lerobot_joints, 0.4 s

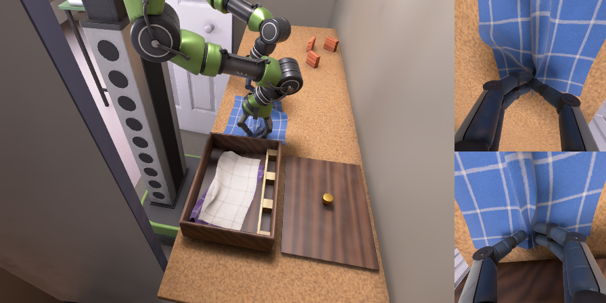R joints -19 -5 77 13 -110 19, 313 -116 835, 0 0 -100, 100 1 0, 12, tips 0 -14 142, 12 14 144, -12 15 144. L joints -31 -11 90 15 -103 32, 308 68 865, 20 0 -98, -98 0 -20, 0, tips 0 6 143, 12 -5 145, -12 -5 145. Torso joints 833. Base. Camera 354 -759 1451, -14 66 -74, 98 20 0
{"right_j1.pos": -19.3, "right_j2.pos": -4.9, "right_j3.pos": 77.4, "right_j4.pos": 12.8, "right_j5.pos": -110.4, "right_j6.pos": 19.3, "right_grip.pos": 9, "right_thumb_x.pos": 0.0, "right_thumb_y.pos": -14.5, "right_thumb_z.pos": 142.1, "right_index_x.pos": 11.5, "right_index_y.pos": 13.8, "right_index_z.pos": 144.1, "right_middle_x.pos": -11.5, "right_middle_y.pos": 15.4, "right_middle_z.pos": 144.5, "left_j1.pos": -31.2, "left_j2.pos": -11.1, "left_j3.pos": 90.2, "left_j4.pos": 14.7, "left_j5.pos": -103.3, "left_j6.pos": 31.8, "left_grip.pos": 0, "left_thumb_x.pos": 0.0, "left_thumb_y.pos": 6.4, "left_thumb_z.pos": 142.7, "left_index_x.pos": 11.5, "left_index_y.pos": -5.0, "left_index_z.pos": 144.9, "left_middle_x.pos": -11.5, "left_middle_y.pos": -5.4, "left_middle_z.pos": 145.2, "t1.pos": 832.9, "forward.pos": 0.0, "left.pos": 0.0, "turn_left.pos": 0.0}

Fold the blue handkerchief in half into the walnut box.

{"right_j1.pos": -19.7, "right_j2.pos": -5.9, "right_j3.pos": 78.2, "right_j4.pos": 13.1, "right_j5.pos": -110.3, "right_j6.pos": 19.7, "right_grip.pos": 0, "right_thumb_x.pos": 0.0, "right_thumb_y.pos": -6.1, "right_thumb_z.pos": 140.4, "right_index_x.pos": 11.5, "right_index_y.pos": 4.6, "right_index_z.pos": 142.5, "right_middle_x.pos": -11.5, "right_middle_y.pos": 6.0, "right_middle_z.pos": 142.6, "left_j1.pos": -31.2, "left_j2.pos": -11.1, "left_j3.pos": 90.2, "left_j4.pos": 14.7, "left_j5.pos": -103.3, "left_j6.pos": 31.8, "left_grip.pos": 0, "left_thumb_x.pos": 0.0, "left_thumb_y.pos": -2.4, "left_thumb_z.pos": 138.7, "left_index_x.pos": 11.5, "left_index_y.pos": 1.6, "left_index_z.pos": 141.7, "left_middle_x.pos": -11.5, "left_middle_y.pos": 3.5, "left_middle_z.pos": 141.2, "t1.pos": 832.9, "forward.pos": 0.0, "left.pos": 0.0, "turn_left.pos": 0.0}
